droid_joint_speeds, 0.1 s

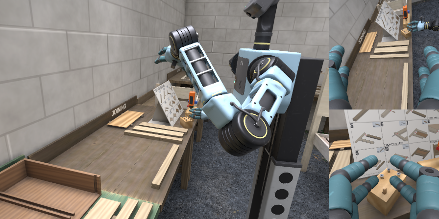R joints -49 3 29 104 15 22 100, 290 -505 897, 89 -45 -10, -45 -89 0, 17, tips 19 -17 131, 19 17 131, -19 17 131, -19 -17 131. L joints 38 54 -9 127 -66 72 -133, 392 103 1291, 16 -90 -40, -95 -2 -32, 112, tips 19 66 131, 19 -66 131, -19 -66 131, -19 66 131. Torso joints 795. Base. Camera 334 948 1376, 10 -95 -31, -99 -12 4

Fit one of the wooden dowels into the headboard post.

[0.19, 0.01, -0.01, -0.23, -0.17, 0.05, 0.09, 0.84, 0.000, 0.000, 0.000, 0.000, 0.000, 0.000, 0.000, 0.000, 0.000, 0.000, 0.000, 0.000, 0.04, -0.01, -0.02, -0.01, 0.00, 0.01, 0.01, 0.00, 0.000, 0.000, 0.000, 0.000, 0.000, 0.000, 0.000, 0.000, 0.000, 0.000, 0.000, 0.000, -0.006, 0.000, 0.000, 0.00]
